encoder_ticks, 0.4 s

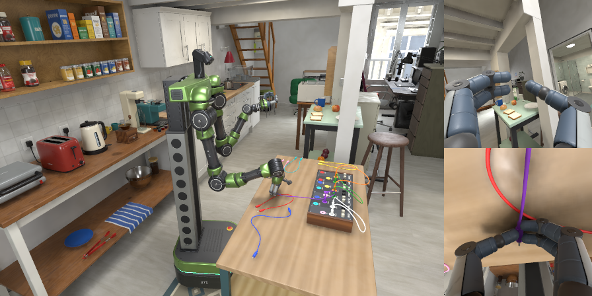R joints 9 4 112 45 -104 125, 469 -185 2, -11 10 -99, -43 -90 -4, 2, tips 0 -7 126, 12 12 130, -12 11 131. L joints 38 1 144 55 -51 30, 499 473 448, 69 52 51, 69 -69 -22, 21, tips 0 20 130, 12 -18 131, -12 -18 131. Torso joints 528. Base. Camera 353 -1549 877, -12 91 -39, 99 11 -5
2156,2091,3324,2561,864,3471,2,0,-7,126,12,12,130,-12,11,131,2482,2063,3681,2670,1462,2385,21,0,20,130,12,-18,131,-12,-18,131,528,0,0,2048

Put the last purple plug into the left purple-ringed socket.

2158,2110,3357,2574,827,3509,0,0,11,112,12,-6,119,-12,-8,119,2483,2063,3682,2670,1462,2385,21,0,20,130,12,-18,131,-12,-19,131,528,0,0,2048
